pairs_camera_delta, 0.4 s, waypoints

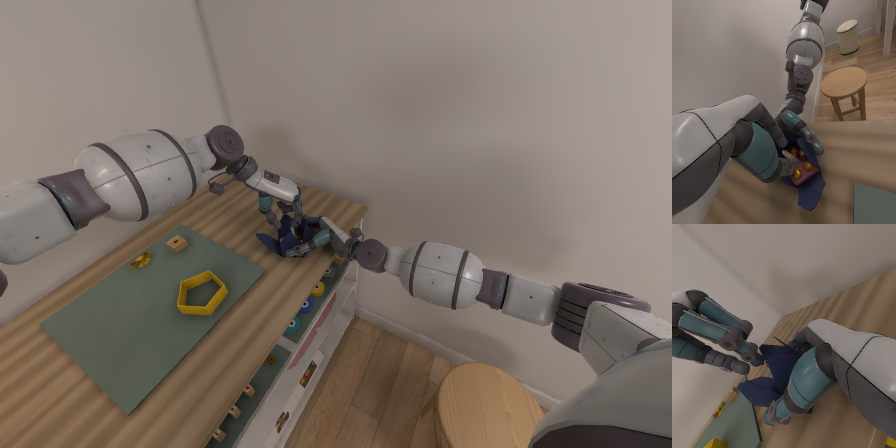R -127 39 831, -98 20 6, -9 -65 75, 101, tips 21 -4 154, 30 121 155, 6 114 155. L -139 -5 772, 2 72 70, -99 9 -7, 12, tips 21 -36 153, 23 -81 155, 9 -54 91. Base. Head -24 44. Camera 1464, 0 -72 -70

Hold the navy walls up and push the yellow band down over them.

R: position x=+0 y=+0 z=+0 grip=-2 thumb thumb_x=+0 thumb_y=+1 thumb_z=+0 index index_x=+0 index_y=+0 index_z=+0 middle middle_x=+0 middle_y=-2 middle_z=-1 | L: position x=-82 y=+43 z=-56 rotation rx=-0.3 ry=-2.4 rz=-2.0 grip=+24 thumb thumb_x=+0 thumb_y=+18 thumb_z=+0 index index_x=-1 index_y=-17 index_z=+0 middle middle_x=-1 middle_y=+0 middle_z=+1 | base forward=+0 left=+0 turn_left=+0.0 | head pan=+0.1 tilt=-0.1
